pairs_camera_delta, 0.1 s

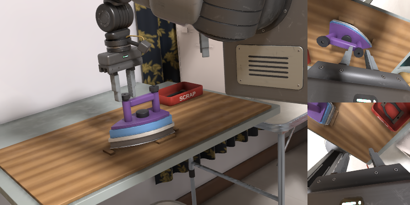R 155 -158 1206, 10 94 31, 3 -32 95, 60. L -77 -22 1062, 10 94 32, -74 28 -61, 37. Base. Camera 1237, -10 -94 -31

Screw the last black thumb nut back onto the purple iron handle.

R: position x=+0 y=+0 z=+0 | L: position x=+0 y=+1 z=+0 rotation rx=-3.5 ry=-31.1 rz=-10.3 | base forward=+0 left=+0 turn_left=+0.0
